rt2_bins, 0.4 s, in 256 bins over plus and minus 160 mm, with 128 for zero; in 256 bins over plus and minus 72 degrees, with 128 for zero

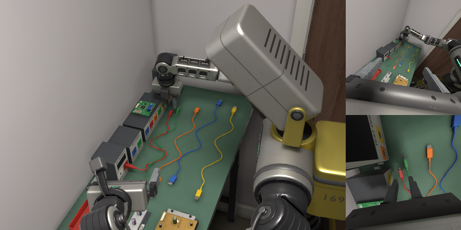R 479 -453 63, -2 -9 -100, -100 4 2, 28. L 379 186 400, 15 -89 -43, -98 -20 8, 110. Base. Camera 102 704 1071, 23 -72 -66, -97 -26 -6

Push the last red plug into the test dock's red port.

0 133 121 98 131 126 126 204 128 128 128 128 128 128 0 128 128 128
